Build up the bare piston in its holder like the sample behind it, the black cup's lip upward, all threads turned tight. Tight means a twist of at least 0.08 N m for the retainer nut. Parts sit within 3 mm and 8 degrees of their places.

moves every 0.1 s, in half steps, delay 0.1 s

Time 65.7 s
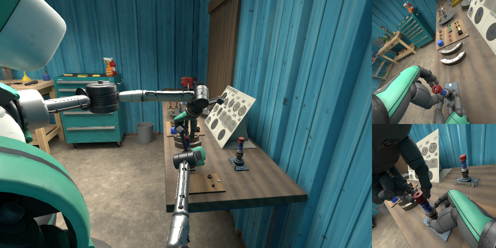C520 R507606436462553576589500545014t515527624i515567625m506545563r490543556l478542550e495594305 L505585438500600500550500413021t515472624i524436626m506435625r490460566l479460559e433539409

L500498500500558500500i499501500m500503500
L499498501500576500500t500496499i499503499m500501499r500500499
L499498501499586499500t500491498i499506498m500502498r500500497l500500498e421494544
L500498500499588499500
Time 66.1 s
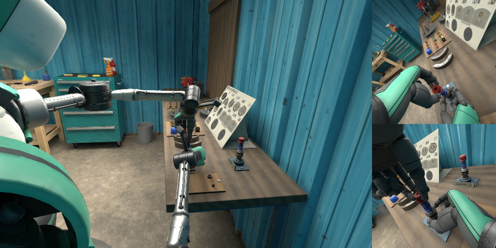C520 R508606436462553576589500545014t515527624i515567625m506545563r490543556l478542550e495594305 L505585438500600500513500401017t515471624i524437626m506439625r490460566l479460559e423538416

L499498499499588499500t501491498i499506498m500503499r500500497l501500497
L499498499499588499500t501490497i499507498r500500497e427502526
L500498500499588499500t501489497i499508498m500504499r500500497l501499498
L500498500499588499500t501488496r500500497l500500498
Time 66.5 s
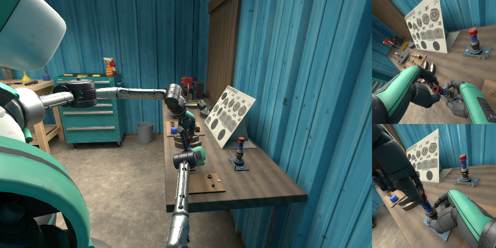C520 R507606436462553576589500545014t515527624i515567625m506545563r490543556l478542550e495594305 L505585438499600500450500413016t515470624i524438626m506439625r490460562l479460556e407538423

L499500501499588499500t501487496i498510497m499506498r500500497l500500498
L499500501499588499500l500500498
L500498503499588499500r500499497l500499498e487512502
L501500501499588499500
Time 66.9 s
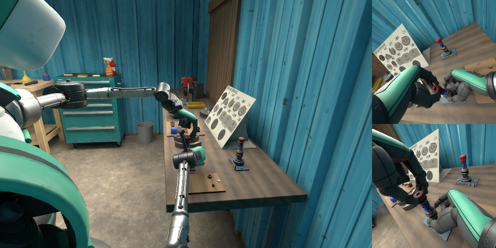C520 R507606436462553576589500545014t515527624i516566625m506545563r490543556l478542550e495594305 L505585438499600501408499461015t515469624i524438626m506440625r490460559l479460553e398541425

L500500500499588499500
L500498500497590500500m500504499r500499499l500499499
L500500500497588500500
L501500499499582499500
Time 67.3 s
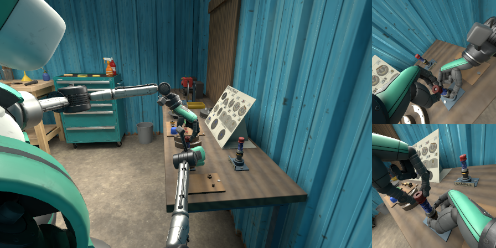C520 R507606436462553576589500545014t515527624i516566625m506545563r490543556l478542550e495594305 L505585438499600500403499525015t515469624i524438626m506440625r490459557l478459552e403545424

L501500499500572500500r499498499
L500500497500544500500
Lt500491498i499508498m500502499
hold
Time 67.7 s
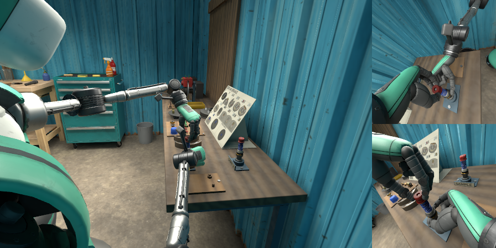C520 R507606436462553576589500545014t515527624i516566625m506545563r490543556l478542550e495594305 L506585438500600500426500567015t515469624i524438626m506440625r490457556l478458551e417545419

hold
L499500501500494500500t501493498i499506498
L500500500500486500500t501497500i500502500m500501500e478496509
L500500500501464501500t501500500i500499500m500499500
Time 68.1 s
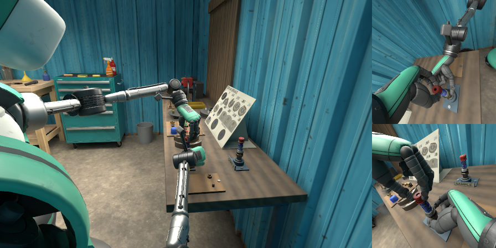C520 R507606436462553576589500545014t515527624i516566625m506545563r490543556l478542550e495594305 L505585438500600500426500567015t514470624i524439626m506440625r490457556l478458551e417545419

L499500501501440501500t500501500i500498500
L499502501501422499500t501502500i500498500m500498500
L499500499501414499500t501502500i500497500m500498500
L500498497500412500500t501505500i499493500m500493500r500501501l500501501e448476512
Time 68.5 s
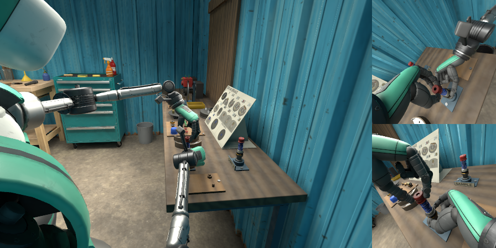C520 R507606436462553576589500545014t515527624i516566625m506545563r490543556l478542550e495594305 L505585438499600501406499533019t514472624i525437626m506438625r490457556l478458551e405545423

L501496499500410500500t500504500r500501502l500500503
L501496499500410500500t500502500i500497499r500502506l501502505
L501498499500410500500r500501504l500501503
L501498499500410500500r500501506l501502503
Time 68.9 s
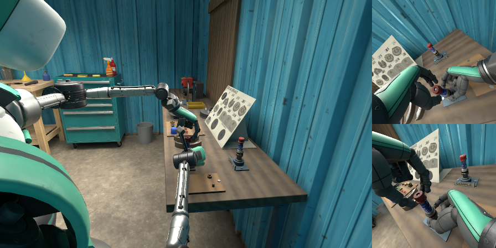C520 R507606436462553576589500545014t515527624i516566625m506545563r490543556l478542550e495594305 L505585438499600500405499469030t515476624i524430626m506431625r490458559l478459554e398540425

L500500500500410500500r500501505l501501503e541484491
L501498499500410500500r500501503l501501503
L501500499501410501500r500500502
L500500500501408501500l500500501
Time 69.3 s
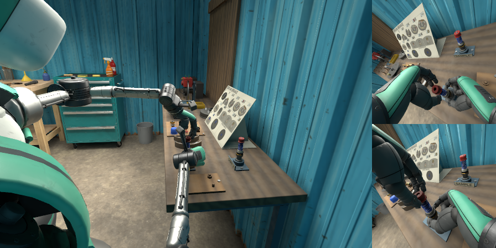C520 R507606436462553576589500545014t515527624i516566625m506545563r490543556l478542550e495594305 L505585438501600499443500418030t515476624i524431625m506431625r490460565l479461558e405537424

L500500500500408503500e576494467
L501500499500410503500
L500498497500412503500
L500502497500416503500
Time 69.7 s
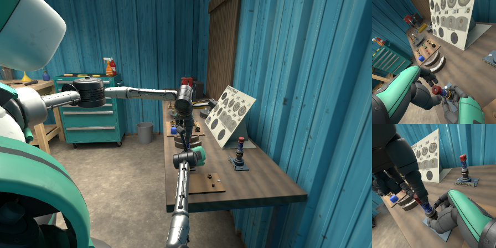C520 R507606436462553576589500545014t515527624i516566625m506545563r490543556l478542550e495594305 L506585438501600500513500401030t515476624i524431625m506431625r490460566l478461559e425537415

L500500497499428501500
L498500496499458501500
hold
L497500500500498500500
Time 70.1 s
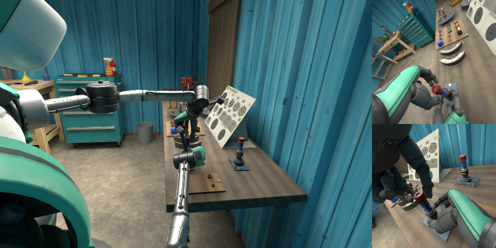C520 R507606436462553576589500545014t515527624i516566625m506545563r490543556l478542550e495594305 L506585438500600500553500415030t515476624i524431625m506431625r490460566l478461559e434539409

L500500500
hold
hold
L500500500500502500500t500497500i499502500m501503500
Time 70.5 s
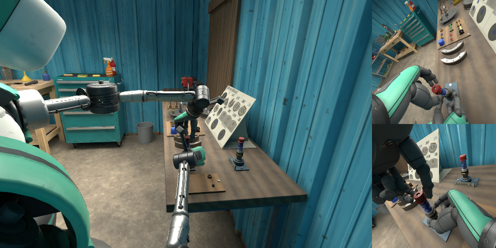C520 R507606436462553576589500545014t515527624i516566625m506545563r490543556l478542550e495594305 L506585438500600500553500415030t515476624i524431625m506431625r490460566l478461559e434539408

L499500501500504500500t500494500i499505500m501505500
L499498501500508500500m500505500
L500498500500516500500t500495500i500504500m500505500e488490510
L500498500500538500500t500496500i500504500m500504500
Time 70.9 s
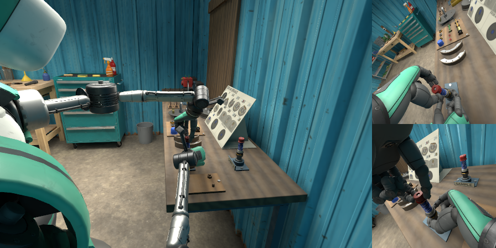C520 R507606436462553576589500545014t515527624i516566625m506545563r490543556l478542550e495594305 L506585438500600500550500414021t515471624i523435625m507435625r490460566l478461559e433539409

L500498500500560500500t500498499i500501500m500502499
L497500500500576500500t500493498i500502499m500503498r500500498l501500499
L497500500499584499500t501487496i499504498m499505497r500500497l501500497e424494544
L499498501499588499500t500487496i499505498m499506497r500500497
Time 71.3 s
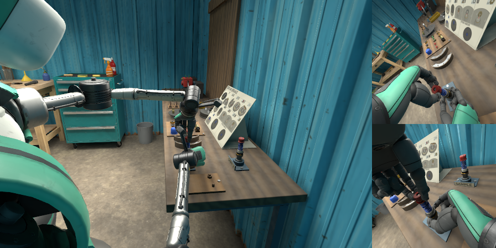C520 R507606436462553576589500545014t515527624i515566625m506545563r490543556l478542550e495594305 L506585438500600500513500401017t516470624i523437625m506437625r490460566l479461559e423537416

L500498500499588499500t500487496i499505499m500507498r500500497l501500497
L500498500500588497500r500500497e426502527
L500498500500588497500r500500497l501499498
L499498501499588499500r500500497l500500498
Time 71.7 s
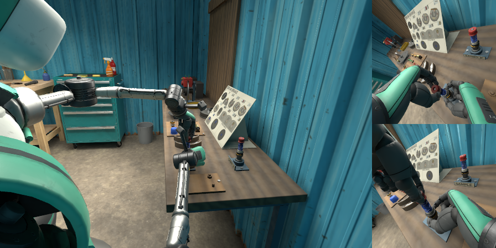C520 R507606436462553576589500545014t515527624i515567625m506545563r490543556l478542550e495594305 L506585438500600500450500413015t516468624i523438625m506437625r490460562l479461555e408537423

L499498501499590499500
L500498503499590499500r500499497l500499498
L501498501499588499500
L501500501499588499500e507514498
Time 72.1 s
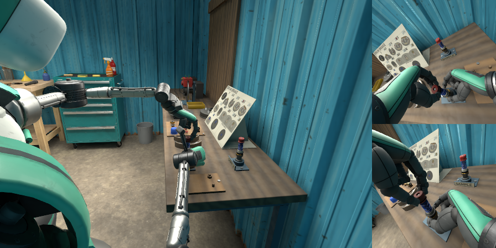C520 R507606436462553576589500545014t515527624i515567625m506545563r490543556l478542550e495594305 L505585438499600501408500462015t516468624i523438625m507437625r490460558l479461553e398540425

L501500501499588499500
L501500501499588499500t499488496r500499499l500499499
L500500500497588500500
L501500499497582500500
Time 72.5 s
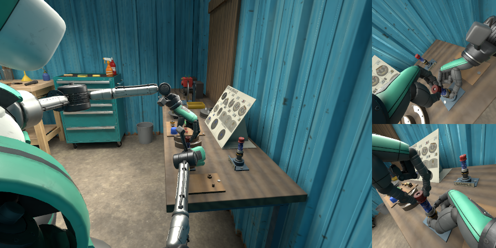C520 R507606436462553576589500545014t515527624i515567625m506545563r490543556l478542550e495594305 L505585438500600501403500525015t516468624i523438625m507437625r490459557l479459552e403543424

L501500499497572500500r499499499l500499500
L500500497497544500500
hold
Lt498490497i500504498
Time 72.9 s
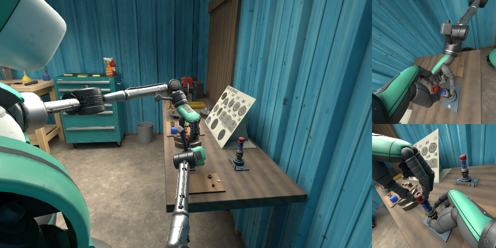C520 R508606436462553576589500545014t515527624i515567625m506545563r490543556l478542550e495594305 L506585438501600500426500568015t516468624i523438625m507437625r490458556l478458551e417545419

Lt498492498i500503499m500505498r500499500
Lt498494499i500502500m500504499
L501498499500494500500t500498499i500501500m500501499r500500499
L500498500500486500500t501500500i500499500m500499500r500501500
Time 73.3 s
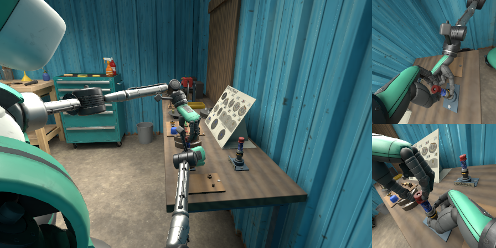C520 R507606436462553576589500545014t515527624i515567625m506545563r490543556l478542550e495594305 L505585438500600500427500568016t515469624i524438625m507437625r490457556l478458551e417545419

L500500500500464500500t501500500i499498500m500499500e456496519
L499500501501440501500t500501500i499497500m500498500
L497498500501422501500t500502500i500497500m500497500
L499496499500414500500t500504500i500496500m500495500r500500501l500501501
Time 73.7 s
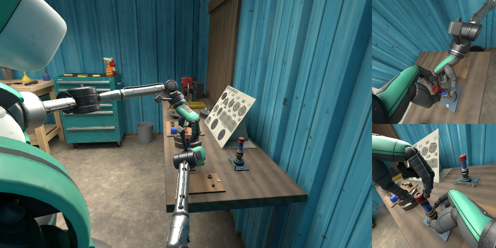C520 R507606436462553576589500545014t515527624i515567625m506545563r490543556l478542550e495594305 L506586438499600500412499547020t516471624i523436625m507436625r490458556l478458551e409544422

L501498499499412499500r500502503l500500503
L501500499500410500500i500497500r500501506l500501504
L501498499500410500500r500501504l501502506
L501498499501410499500t500501500i501499500l501502503e507472498
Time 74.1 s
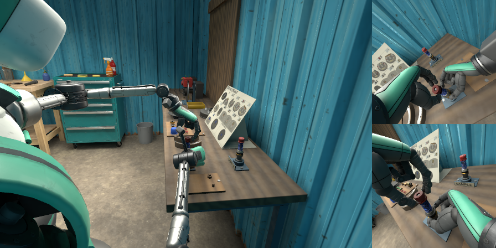C520 R507606436462553576589500545014t515527624i515567625m506545563r490543556l478542550e495594305 L505586438499600500401499485028t515475624i523432625m507431625r490460560l478458554e398541425

L501498499500410500500r500500502l500500502
L501498499500410500500r500500502l500500502
L501500499501410501500r500500502l501501502
L500500500501410501500r500500502l501500501e564488480
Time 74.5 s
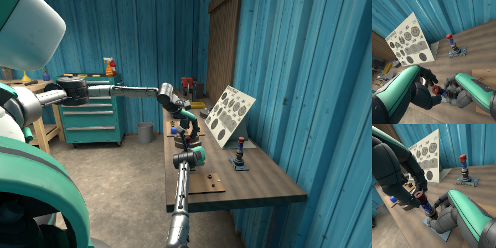C520 R507606436462553576589500545014t515527624i515567625m506545563r490543556l478542550e495594305 L506585438500600500430500428029t515475624i524431625m507431625r490460563l478460558e402536424

L500500500501408501500r500500502l500500501
L501500499500408503500
L500500497499410501500
L500500497499412501500e580502454
